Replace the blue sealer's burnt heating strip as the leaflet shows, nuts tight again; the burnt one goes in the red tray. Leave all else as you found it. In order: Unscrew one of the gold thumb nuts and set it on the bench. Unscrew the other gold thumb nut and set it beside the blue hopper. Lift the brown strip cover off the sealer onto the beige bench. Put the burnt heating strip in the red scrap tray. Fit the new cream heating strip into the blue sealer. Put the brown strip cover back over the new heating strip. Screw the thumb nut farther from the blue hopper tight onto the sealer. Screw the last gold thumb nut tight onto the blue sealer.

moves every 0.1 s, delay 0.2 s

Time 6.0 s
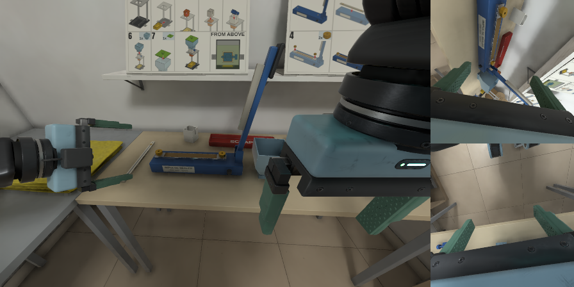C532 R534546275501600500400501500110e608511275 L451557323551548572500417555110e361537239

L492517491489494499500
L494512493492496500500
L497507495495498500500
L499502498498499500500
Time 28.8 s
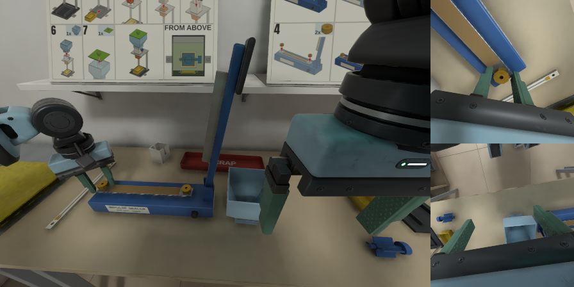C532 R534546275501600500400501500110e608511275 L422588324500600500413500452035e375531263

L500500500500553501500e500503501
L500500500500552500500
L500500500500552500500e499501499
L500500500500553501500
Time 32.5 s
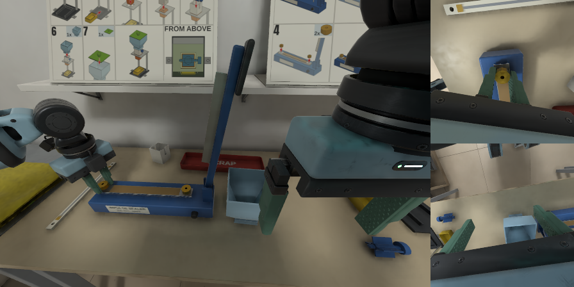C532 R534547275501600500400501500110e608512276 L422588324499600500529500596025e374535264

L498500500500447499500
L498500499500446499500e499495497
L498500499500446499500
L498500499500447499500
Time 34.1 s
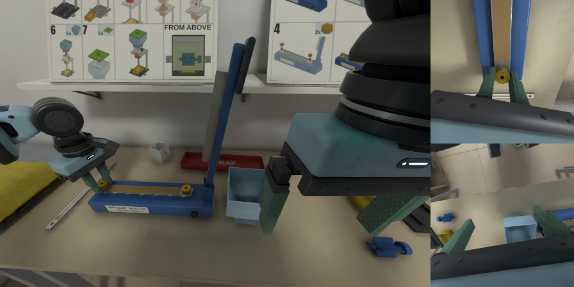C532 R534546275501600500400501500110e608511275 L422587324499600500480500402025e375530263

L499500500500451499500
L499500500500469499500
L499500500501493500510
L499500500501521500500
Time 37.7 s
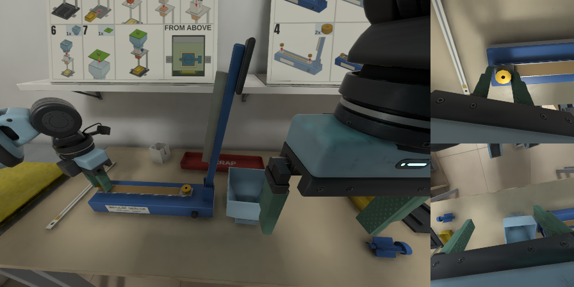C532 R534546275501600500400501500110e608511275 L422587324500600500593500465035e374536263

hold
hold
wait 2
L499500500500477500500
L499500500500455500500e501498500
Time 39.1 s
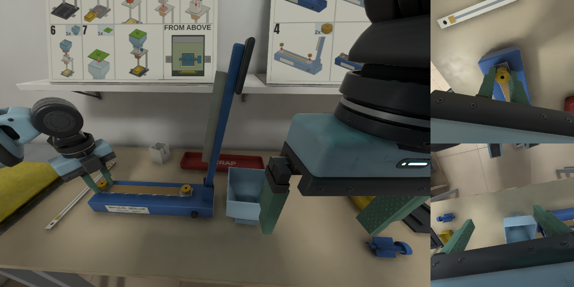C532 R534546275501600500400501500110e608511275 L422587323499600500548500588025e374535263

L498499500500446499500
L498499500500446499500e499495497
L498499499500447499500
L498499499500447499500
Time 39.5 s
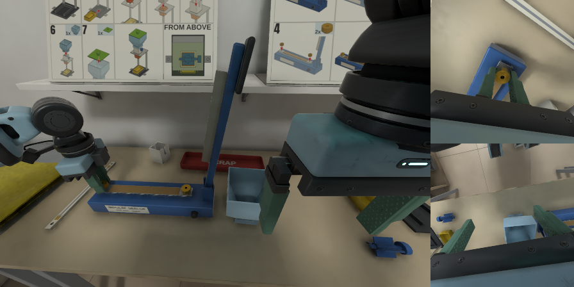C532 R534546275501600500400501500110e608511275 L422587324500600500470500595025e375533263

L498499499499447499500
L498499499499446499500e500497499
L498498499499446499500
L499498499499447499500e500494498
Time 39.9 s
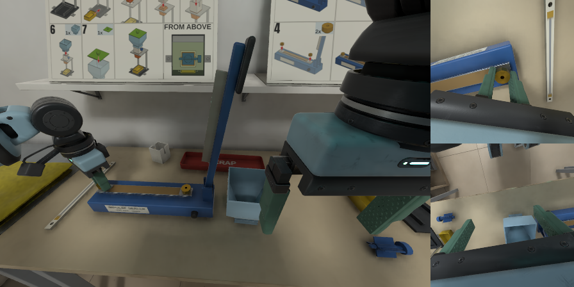C532 R534546275501600500400501500110e608511275 L422587324500600500410500544025e375533263

L499498499500447499500
L499498499500447499500
L499498499500447498500e499498498
L499498499500446498500
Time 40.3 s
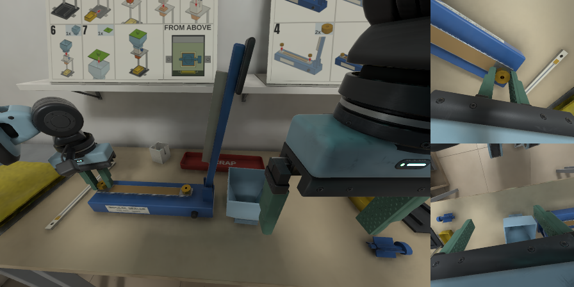C532 R534546275501600500400501500110e608511275 L422587324499600500403499476025e375531263

L499498499500446499500e500497499
L500498499500451499500
L500498499500470499500
L500497500
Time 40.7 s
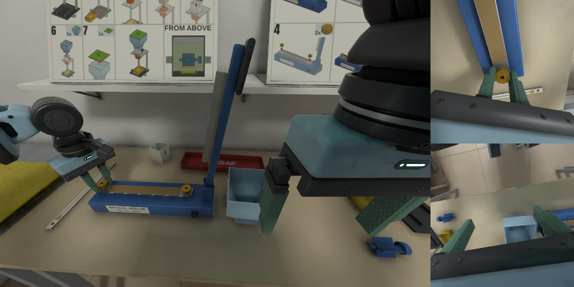C532 R534546275501600500400501500110e608511275 L422587324500600500459500409025e375530263

L500498500500498500500
L500499500
hold
hold
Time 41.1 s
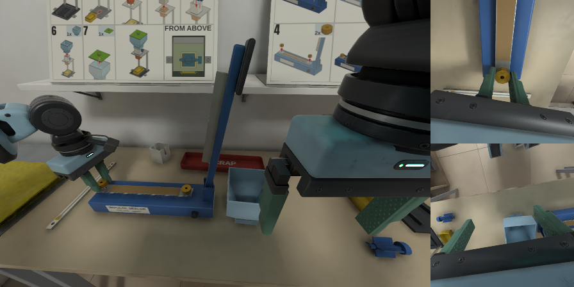C532 R534547275501600500400501500110e608511276 L422586324500600500477500403025e375530262

L500493500e501494499
L499487498500503500500
L494487491500515500500
L486493483500528500500e485512483
L479504477501537500500e480516475
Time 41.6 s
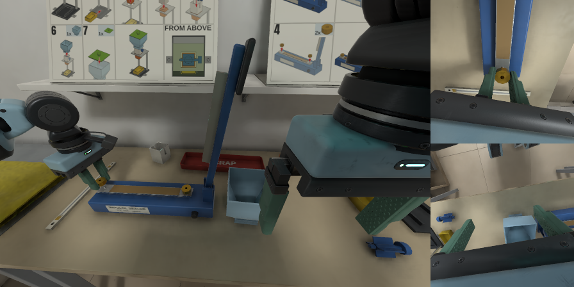C532 R534546275501600500400501500110e608511275 L422583323500600500475500403025e375528262

L477515474501541501500
L479519474500543501500
L481521476500544501500
L484522480500544501500
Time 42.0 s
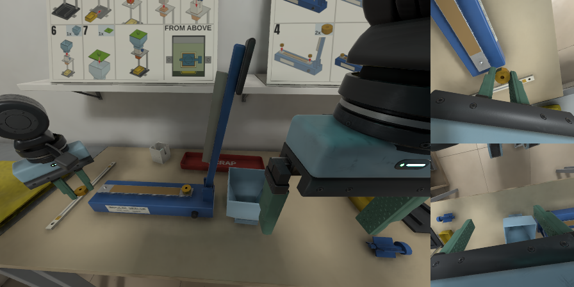C532 R534546275501600500400501500110e608511275 L415583316500600501436501423025e367534252

L488522483499542502500
L492524488499532501500
L495526494500521500500
L498522497500510501500
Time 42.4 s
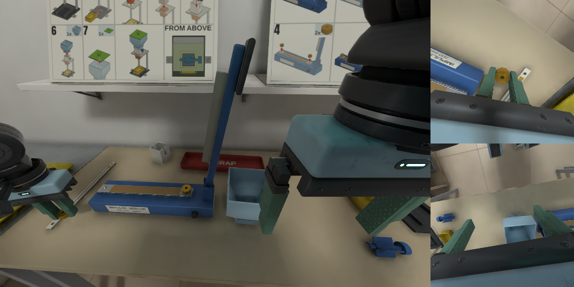C532 R534546275501600500400501500110e608511275 L407594305500600501401500487025e362541242

L500514499
L500506500500500500500
L500502500500500500513
hold
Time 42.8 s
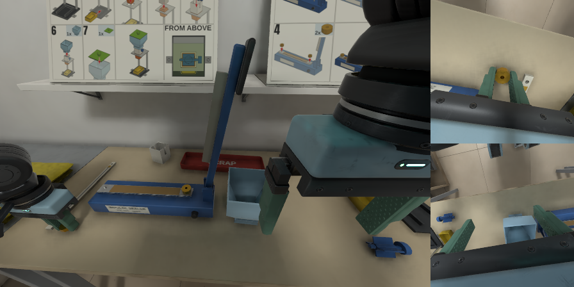C532 R534546275501600500400501500110e608511275 L406603303499600500400499507025e361544240

hold
hold
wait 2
L500491500e500495500
L502482501500501499503e500493500
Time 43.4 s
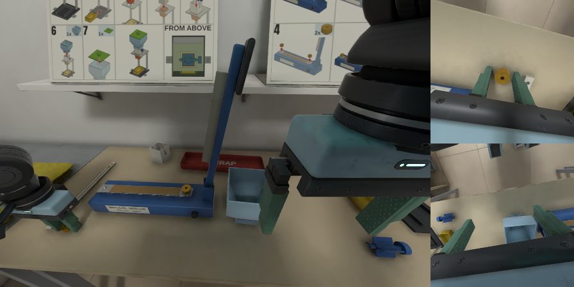C532 R534546275501600500400501500110e608511275 L406604303499600500400499507038e361544240

Re500501500 L513475502500507499500e503490507
L526472504500514499500
L539476507500520499500
L547483508500524498500
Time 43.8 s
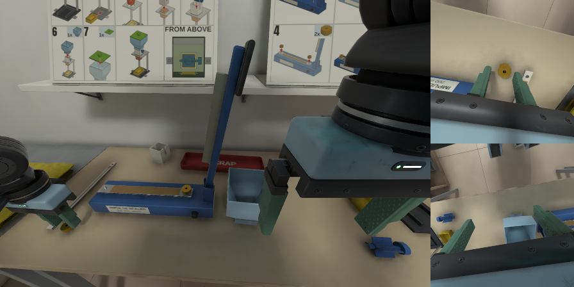C532 R534547275501600500400501500110e608512276 L408597303500600500401500511041e362541241

L551486509501526498500
L551486509501527498500e522486534
L551487509501528498500e527484535
L551487510501528498500e529486534
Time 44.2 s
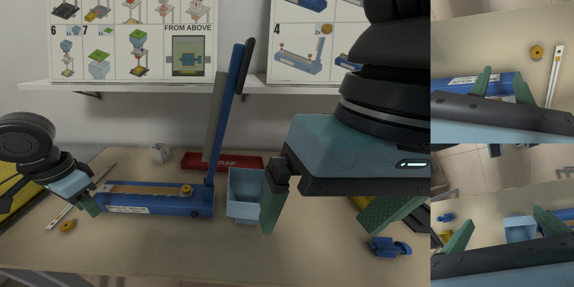C532 R534546275501600500400501500110e608511275 L427588307503600500411502545041e369535255

L551488510502528497500e530490532
L551489511502529497500e532493531
L551491512502531497500e535494530
L551493513503532498500e538496529
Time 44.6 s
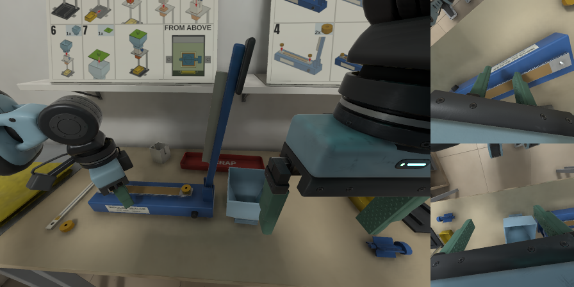C532 R534546275501600500400501500110e608511275 L450582311506600500438504578041e381530270

L549494513504531498500e538498526
L544495512503529497500e534500521
L533496509502522497500
L522498506502514498500
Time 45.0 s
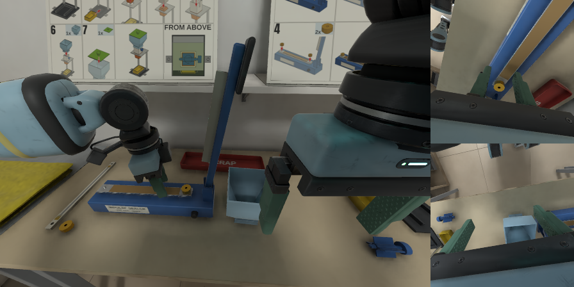C532 R534546275501600500400501500110e608511275 L472579316509600500481502598041e398527282

L511499504502508499500
L504499501501503500500
hold
L500500500
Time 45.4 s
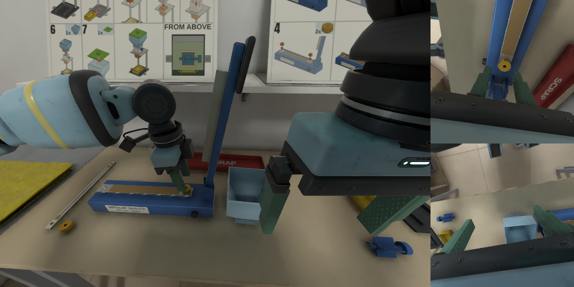C532 R534546275501600500400501500110e608511275 L483577319512599499506500600041e406528287

hold
hold
L499514502500500500496
L499526503500499500500
L499525502
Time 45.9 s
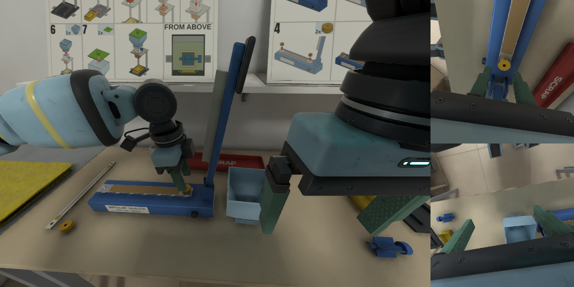C532 R534546275501600500400501500110e608511275 L483578319512599500507500600041e407528287

L500515500e498504500
L500507500
L500501500
hold
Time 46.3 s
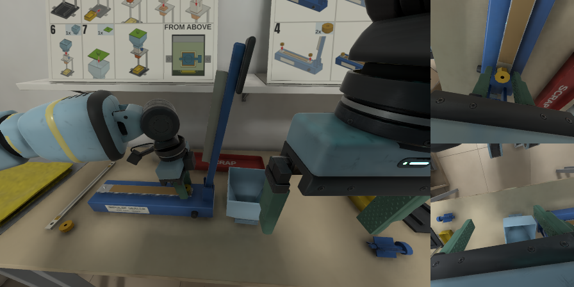C532 R534546275501600500400501500110e608511275 L483587320512599499506500600037e406532288

L500500500500500500463
hold
L500500500
hold
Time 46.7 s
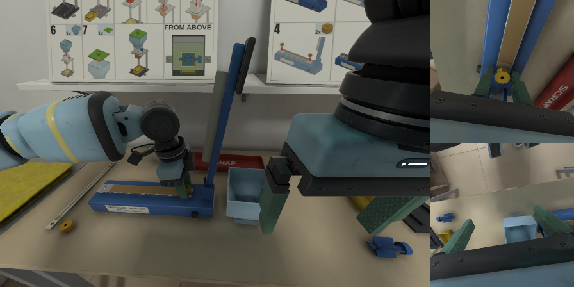C532 R534546275501600500400501500110e608511275 L483587320512599500506500600026e406532288

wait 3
L500500500497479500500
L500500500494458500500
L500500500493451500500e501494500
L500500500492450499500
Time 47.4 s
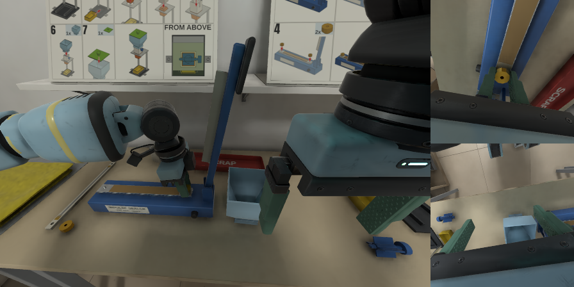C532 R534546275501600500400501500110e608511275 L483587320512599500493501600025e406532288

L500500500492450498500e500493498
L500500500492450498500
L500499500492450498500e502493499
L500499500492450498500
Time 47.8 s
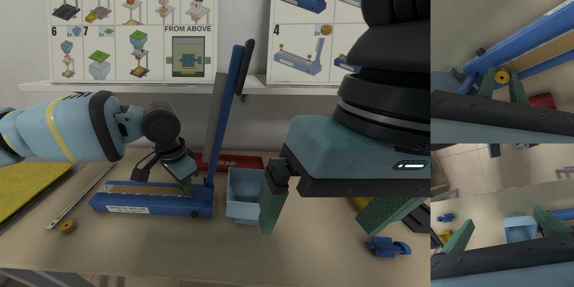C532 R534546275501600500400501500110e608511276 L483588320511599501427507567026e407529288

L499499501493450498500e500493498
L499499501493450498500
L499499501493449498500e499492497
L499499501494453498500
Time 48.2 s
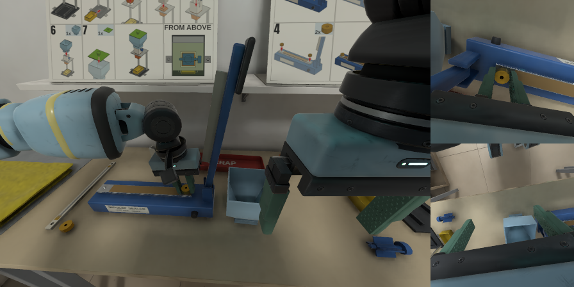C532 R534546275501600500400501500110e608511275 L483587320511599500401511507026e408525287

L499499501497471499500
L499499501500494499510
L499499501503520500500
L499500500505542500500e498506501
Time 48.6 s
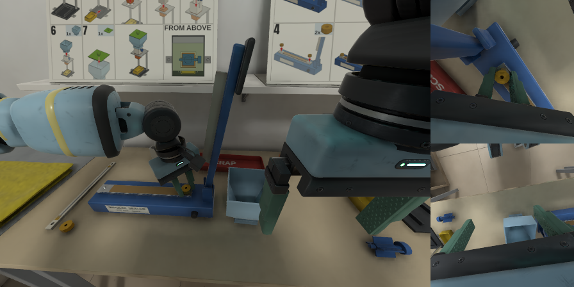C532 R534546275501600500400501500110e608511275 L483588320512599499422509438026e408523286

L500501500506550500500
L500500500507552500500
L500500500507552500500e497508501
L500500500507551500500
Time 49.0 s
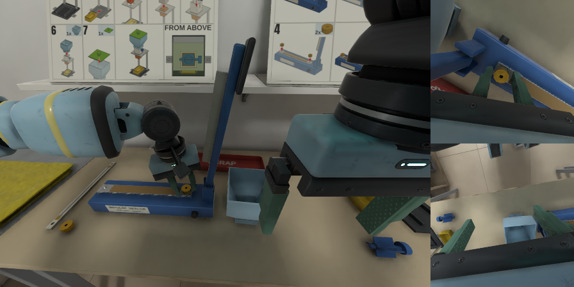C532 R534546275501600500400501500110e608511275 L483587320512599499402512485036e407525287

L500500500507551501500e501506502
L500500500506552501500
L500500500506552500500e500507502
L500500500507552500500
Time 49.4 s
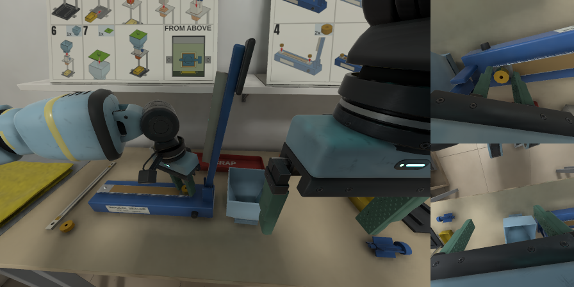C532 R534546275501600500400501500110e608511275 L483587320512599500421510560036e406529287

L500500500507552500500e500504501
L500501500507552500500
L500500500507551500500
L500500500507551501500e500505501
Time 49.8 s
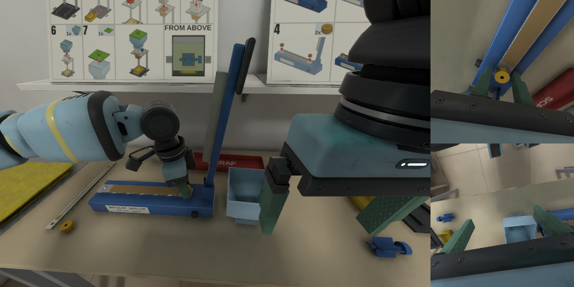C532 R534546275501600500400501500110e608511275 L483587320512599499479503598036e406532288

L500500500507552501500
L500500500507552500500e501503501
L500500500506551500500
L500500500506551500500
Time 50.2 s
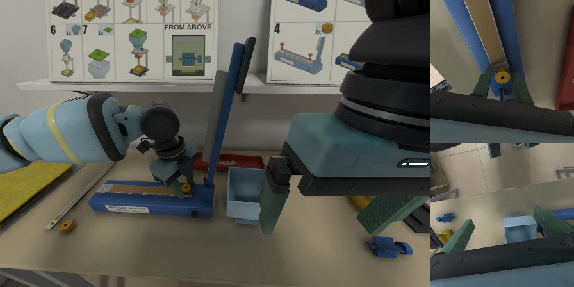C532 R534546275501600500400501500110e608511275 L483587320512599500563493578036e406535288

L500501500507552500500e500506501
L500500500507552500500
L500500500507552500500e499504500
L500500500506548500500
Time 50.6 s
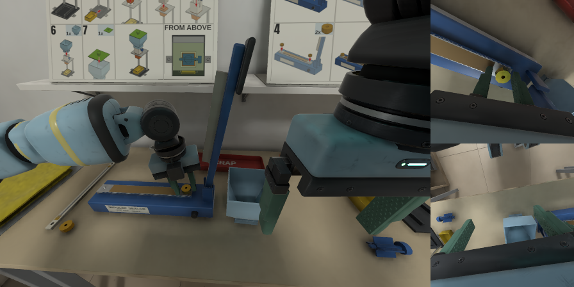C532 R534546275501600500400501500110e608511275 L483587320512599499599488509036e406537289

L500500500504529500500
L500500500501510500500
hold
L500500500500500500464
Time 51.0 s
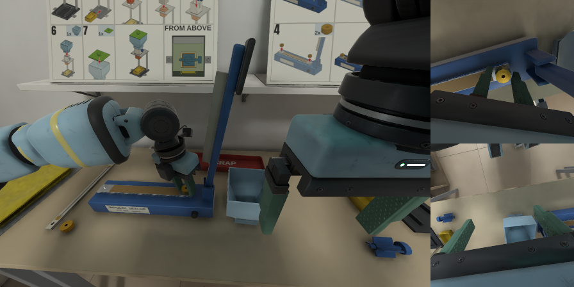C532 R534546275501600500400501500110e608511275 L483587320512599499584490447036e406539289

hold
hold
L499501500
hold
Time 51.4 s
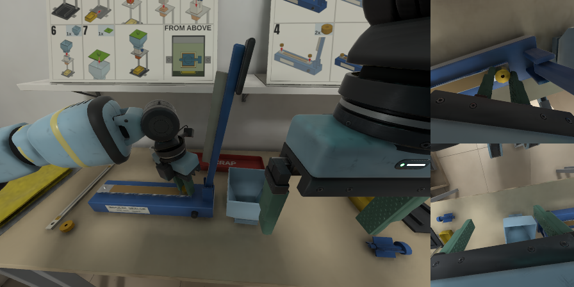C532 R534546275501600500400501500110e608511275 L483587320512599499583489445026e406539289

hold
L499501500497478500500e499496499
L499501500494456500500
L499501500493448499500
L499501500492447499500e499495499
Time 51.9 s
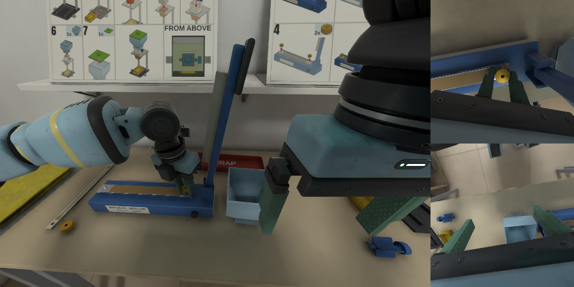C532 R534546275501600500400501500110e608511276 L483587320512599500593489465026e406538289

L499501500492447499500
L499500500493448499500
L499500500493448499500e498493498
L498500500493447500500
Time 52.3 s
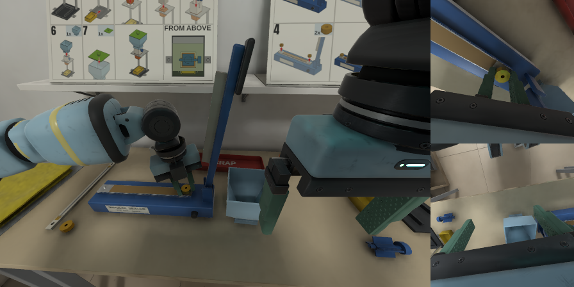C532 R534546275501600500400501500110e608511275 L483587320512599500590490543026e406536289

L498500500493447500500
L498500500493447500500e500495499
L498500500493447500500
L498500500493448500500e501491499
